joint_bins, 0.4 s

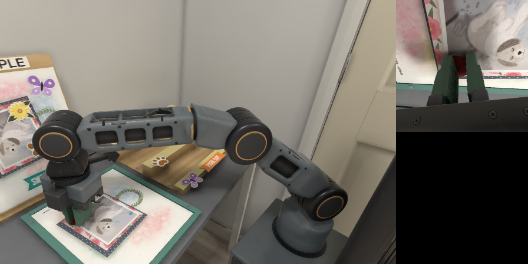R joints -55 47 47 0 86 -60, 401 483 27, 0 0 -100, -91 -42 0, 14. Torso joints 192. Base. Camera 6 596 416, 57 -69 -45, -74 -66 8

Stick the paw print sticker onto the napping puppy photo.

135 108 136 128 140 131 76 128 128 128 128
